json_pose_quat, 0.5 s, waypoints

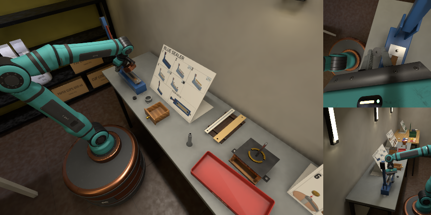R 450 66 111, -10 53 -84, 99 17 0, 24. Base. Camera -87 -796 710, 50 46 -74, 60 -80 -9
{"arm": {"position": [0.450, 0.066, 0.111], "rotation": [0.217, -0.618, -0.734, -0.180], "gripper": 0.024}, "base": [0.000, 0.000, 0.000]}

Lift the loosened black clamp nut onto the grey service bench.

{"arm": {"position": [0.426, 0.090, 0.056], "rotation": [0.097, -0.898, -0.353, -0.245], "gripper": 0.000}}
